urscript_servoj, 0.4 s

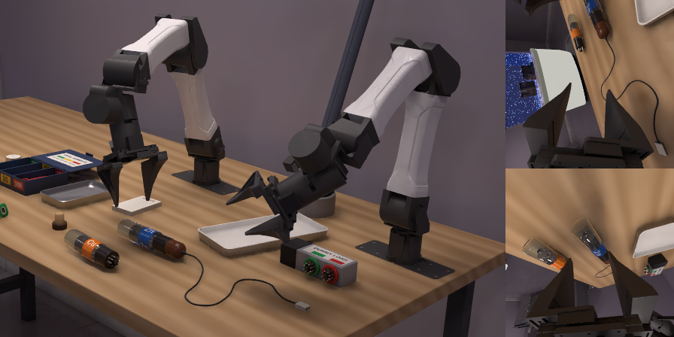R joints 25 28 77 63 70 -48, 428 -98 88, 4 40 -92, -97 25 7, 62. L joints -2 -10 135 9 53 57, 392 181 126, 59 -58 -56, -37 42 -83, 61. Camera 1353 1193 631, -67 -69 -29, -73 69 5
servoj([0.4345, 0.4848, 1.3459, 1.0953, 1.2176, -0.8320]) # right
rq_move(44) # right
servoj([-0.0411, -0.1717, 2.3537, 0.1625, 0.9202, 0.9932]) # left
rq_move(48) # left

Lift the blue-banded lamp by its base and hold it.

servoj([0.5175, 0.5874, 1.2491, 1.0751, 1.1091, -1.0960]) # right
rq_move(54) # right
servoj([0.0934, -0.2355, 2.7022, -0.5054, 1.0414, 1.4710]) # left
rq_move(58) # left
